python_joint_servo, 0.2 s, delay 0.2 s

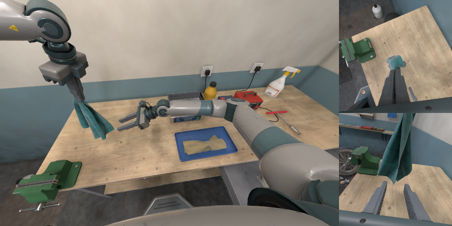R joints 65 21 -87 104 80 -24 -15, 530 201 1077, 3 91 -41, 100 -3 0, 44. L joints 127 44 -114 117 -77 95 -40, 534 303 1278, 8 29 -95, 97 -26 0, 2. Torso joints 858. Base. Head -8 48. Camera 134 -10 1582, 66 -9 -75, -14 -99 0
right.servo_j([1.130, 0.372, -1.516, 1.815, 1.389, -0.425, -0.266])
right.gripper.move(0.044)
left.servo_j([2.219, 0.771, -1.994, 2.034, -1.340, 1.665, -0.695])
left.gripper.move(0.002)
torso.move(0.858)
base.move(0.000, 0.000, 0.000)
head.move(-0.140, 0.839)

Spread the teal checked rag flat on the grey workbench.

left.servo_j([2.219, 0.770, -1.994, 2.034, -1.339, 1.665, -0.694])
left.gripper.move(0.003)
